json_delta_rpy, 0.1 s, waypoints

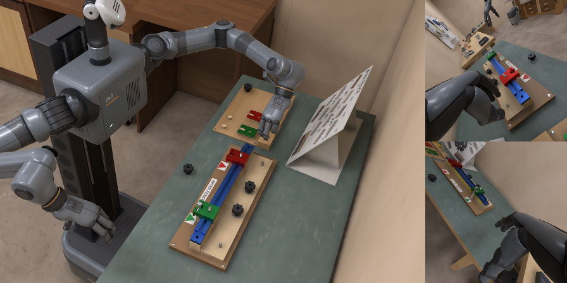R 339 -420 182, 0 0 -100, 91 42 0, 96, tips 17 -13 122, 29 106 123, 6 107 125, -18 107 121. L 561 238 140, 1 -1 -100, -4 100 -1, 27, tips 16 -25 124, 25 -68 125, 6 -68 125, -13 -40 67. Camera 907 -858 1179, -32 64 -70, 86 50 6

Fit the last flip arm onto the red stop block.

{"right": {"position": {"x": 0.5, "y": 0.8, "z": 0.5}, "thumb": {"thumb_x": -0.1, "thumb_y": 0.1, "thumb_z": 0.0}, "index": {"index_x": 0.0, "index_y": -0.1, "index_z": 0.0}, "middle": {"middle_x": 0.0, "middle_y": -0.1, "middle_z": 0.0}, "ring": {"ring_x": 0.0, "ring_y": -0.1, "ring_z": 0.0}}, "left": {"position": {"x": -21.4, "y": 98.6, "z": -2.7}, "rotation": {"roll": 0.1, "pitch": 0.2, "yaw": -0.4}, "grip": 0.27, "thumb": {"thumb_x": 0.1, "thumb_y": 0.0, "thumb_z": 0.0}, "index": {"index_x": 0.3, "index_y": 0.9, "index_z": 0.0}, "middle": {"middle_x": 0.0, "middle_y": -0.1, "middle_z": 0.0}, "ring": {"ring_x": -0.1, "ring_y": 0.1, "ring_z": 0.0}}}
